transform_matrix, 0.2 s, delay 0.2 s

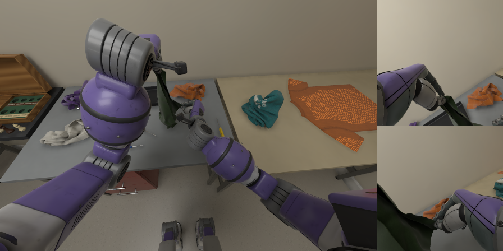R 541 -19 923, 65 54 -54, 71 -69 17, 0, tips 17 43 124, 24 50 126, 6 45 124, -10 43 56. L 517 55 1126, 46 0 -89, -89 1 -46, 0, tips 15 -41 123, 18 -53 124, 7 -45 63, -10 -43 56. Base. Head -5 55. Camera 142 -6 1342, 57 -5 -82, -9 -100 0
right matrix: 0.277 0.707 0.650 0.541 0.493 -0.685 0.536 -0.019 0.825 0.173 -0.538 0.923; gripper: 0.000; thumb: 0.017 0.043 0.124; index: 0.024 0.050 0.126; middle: 0.006 0.045 0.124; ring: -0.010 0.043 0.056
left matrix: -0.006 -0.887 0.462 0.517 -1.000 0.007 0.001 0.055 -0.004 -0.462 -0.887 1.126; gripper: 0.000; thumb: 0.015 -0.041 0.123; index: 0.018 -0.053 0.124; middle: 0.007 -0.045 0.063; ring: -0.010 -0.043 0.056
base: 0.000 0.000 0.000
head: -0.086 0.958

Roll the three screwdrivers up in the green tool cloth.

right matrix: 0.172 0.806 0.566 0.546 0.682 -0.512 0.523 -0.060 0.711 0.296 -0.637 0.950; thumb: 0.019 0.071 0.110; index: 0.019 0.033 0.118; middle: 0.004 0.034 0.117
left matrix: -0.136 -0.883 0.450 0.527 -0.991 0.121 -0.061 0.058 0.000 -0.454 -0.891 1.125; thumb: 0.018 -0.064 0.112; index: 0.020 -0.032 0.113; ring: -0.010 -0.043 0.055
